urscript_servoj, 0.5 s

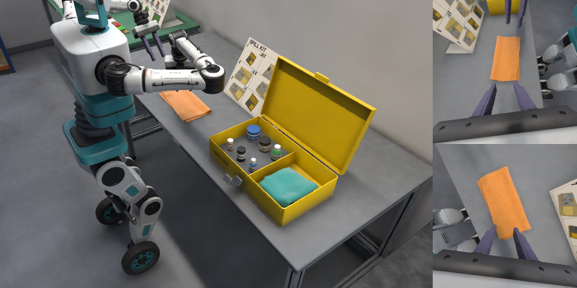R joints 86 32 -83 119 84 -87 30, 384 -55 144, 10 14 -98, 84 -54 1, 48. L joints 108 78 -110 116 116 -63 -51, 408 239 170, 11 -54 -84, -99 -16 -2, 48. Torso joints 363. Base. Camera -256 -1285 994, 42 63 -65, 83 -56 -1
servoj([1.5009, 0.5598, -1.4565, 2.0850, 1.4615, -1.5200, 0.5163]) # right
rq_move(159) # right
servoj([1.8775, 1.3673, -1.9147, 2.0240, 2.0299, -1.0920, -0.8840]) # left
rq_move(159) # left
set_torso([0.363])
set_base([0.000, 0.000, 0.0000])

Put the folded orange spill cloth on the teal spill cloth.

servoj([1.5083, 0.5414, -1.4492, 2.0669, 1.4721, -1.5294, 0.5509]) # right
rq_move(153) # right
servoj([1.8870, 1.3572, -1.9086, 2.0112, 2.0295, -1.1231, -0.8580]) # left
rq_move(153) # left
set_base([0.000, 0.000, 0.0004])
